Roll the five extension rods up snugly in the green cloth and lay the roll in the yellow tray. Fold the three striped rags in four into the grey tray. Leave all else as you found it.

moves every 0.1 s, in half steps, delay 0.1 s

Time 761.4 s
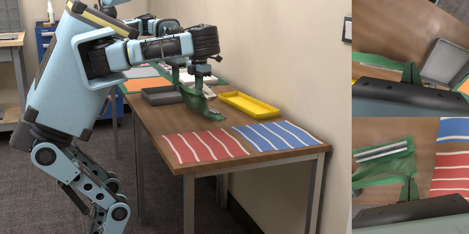C520 R524618655500600500548500412002e520552579 L500619698500600500453500588002e464561766

R544492524e503498526 L544490524
R546496523 L546494523
R547502524 L546502523
R546508523502500499500 L546508523
R540510522 L542510521
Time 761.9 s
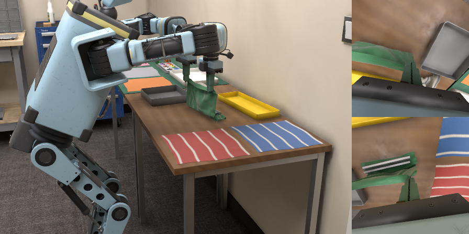C520 R536617661500600500548500412002e521553586 L512618704500600500453500588002e465561765

R535512518 L535510518
R527512515 L528510513
R519510508 L520510510
R511504504
hold
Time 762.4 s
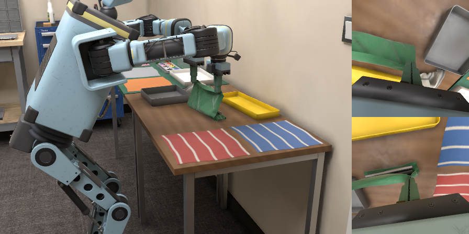C520 R543620665500600500548500412002e521556591 L519621707500600500453500588002e466563764

L500500500
hold
hold
hold
hold
